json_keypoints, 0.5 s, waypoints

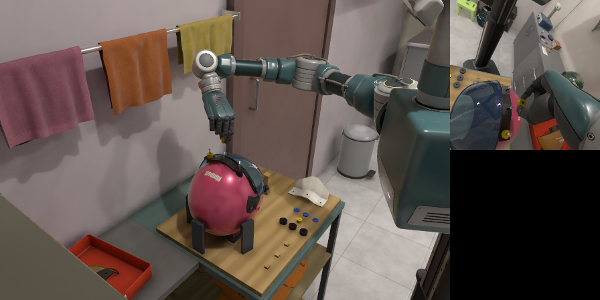R 483 -294 1135, 0 1 -100, -57 82 1, 5, tips 15 33 124, 16 60 125, 6 45 63, -10 42 56, -22 42 51. Base. Camera 330 646 1639, 14 -86 -50, -99 -16 0
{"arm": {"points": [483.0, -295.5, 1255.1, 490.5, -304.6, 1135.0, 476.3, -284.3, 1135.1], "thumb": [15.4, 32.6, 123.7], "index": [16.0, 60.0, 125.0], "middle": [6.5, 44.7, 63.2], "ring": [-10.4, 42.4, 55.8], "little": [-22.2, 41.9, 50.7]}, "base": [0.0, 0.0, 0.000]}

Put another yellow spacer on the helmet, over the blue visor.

{"arm": {"points": [484.6, -298.1, 1247.8, 492.0, -305.7, 1127.8, 480.4, -289.4, 1127.8], "thumb": [16.2, 38.7, 122.0], "index": [17.0, 53.2, 123.0], "middle": [6.4, 44.2, 63.4], "ring": [-10.2, 42.3, 56.1], "little": [-21.8, 41.9, 50.5]}, "base": [0.1, 0.0, 0.000]}
